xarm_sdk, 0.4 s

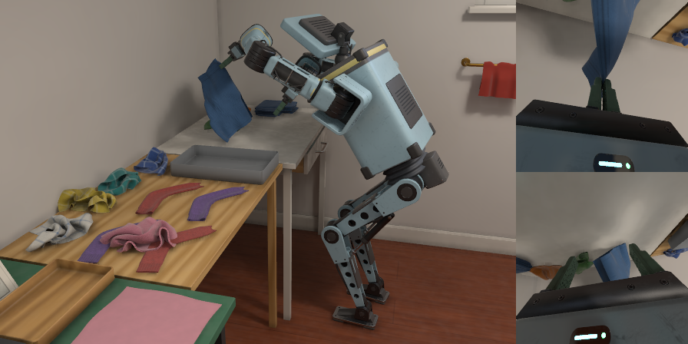R 432 2 927, 59 11 -80, -19 98 -1, 94. L 671 79 1121, 77 14 -62, -17 99 1, 5. Base. Camera -512 2043 1489, 43 -83 -36, -89 -45 -2
right.set_servo_cartesian([431.6, 2.3, 926.9, -179.5, 37.2, -168.8])
right.set_gripper_position(725)
left.set_servo_cartesian([671.0, 79.4, 1121.4, 178.7, 52.0, -171.1])
left.set_gripper_position(36)
base.move(0.0, 0.0, 0.0)

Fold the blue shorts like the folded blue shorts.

right.set_servo_cartesian([449.6, 4.5, 930.8, -179.9, 44.1, -170.5])
right.set_gripper_position(764)
left.set_servo_cartesian([674.9, 77.2, 1164.5, 178.9, 58.7, -171.0])
left.set_gripper_position(0)
base.move(-0.1, 0.0, 0.0)
